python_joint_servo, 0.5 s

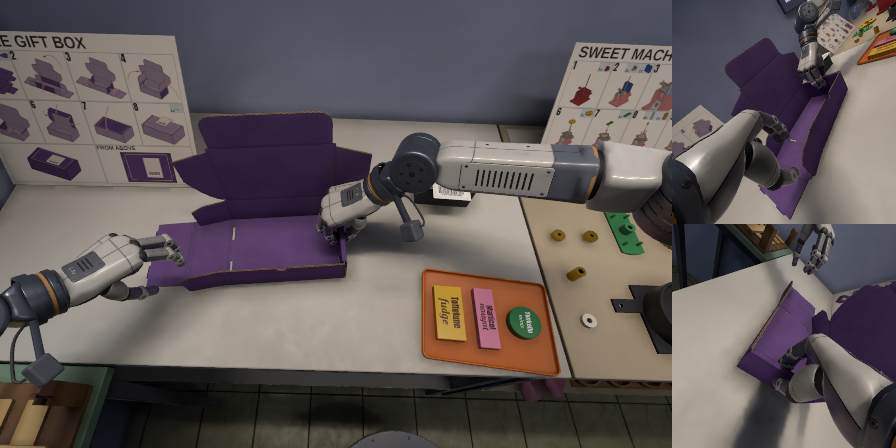R joints 89 24 -105 79 111 -42 -32, 595 -2 55, 0 0 -100, 24 97 0, 3, tips 16 37 124, 24 56 125, 9 56 125, -10 40 61, -21 40 55. L joints 40 58 -33 84 112 -62 -54, 589 309 109, 16 -34 -93, -50 78 -37, 47, tips 15 -16 125, 24 -77 125, 6 -78 125, -10 -40 66, -22 -39 60. Torso joints 660. Camera 314 118 631, 47 -18 -87, -31 -95 3
right.servo_j([1.559, 0.426, -1.827, 1.382, 1.942, -0.725, -0.556])
right.gripper.move(0.003)
right.move_thumb(0.016, 0.037, 0.124)
right.move_index(0.024, 0.056, 0.125)
right.move_middle(0.009, 0.056, 0.125)
right.move_ring(-0.010, 0.040, 0.061)
right.move_little(-0.021, 0.040, 0.055)
left.servo_j([0.707, 1.020, -0.569, 1.470, 1.958, -1.075, -0.951])
left.gripper.move(0.047)
left.move_thumb(0.015, -0.016, 0.125)
left.move_index(0.024, -0.077, 0.125)
left.move_middle(0.006, -0.078, 0.125)
left.move_ring(-0.010, -0.040, 0.066)
left.move_little(-0.022, -0.039, 0.060)
torso.move(0.660)

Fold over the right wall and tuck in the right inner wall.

right.servo_j([1.481, 0.472, -1.694, 1.187, 2.136, -1.014, -1.084])
right.gripper.move(0.000)
right.move_thumb(0.020, 0.072, 0.106)
right.move_index(0.020, 0.038, 0.117)
right.move_middle(0.005, 0.040, 0.116)
right.move_ring(-0.010, 0.040, 0.058)
right.move_little(-0.021, 0.041, 0.052)
left.servo_j([0.617, 1.086, -0.602, 1.780, 1.991, -1.052, -0.962])
left.move_thumb(0.015, -0.015, 0.124)
left.move_ring(-0.010, -0.040, 0.065)
torso.move(0.659)
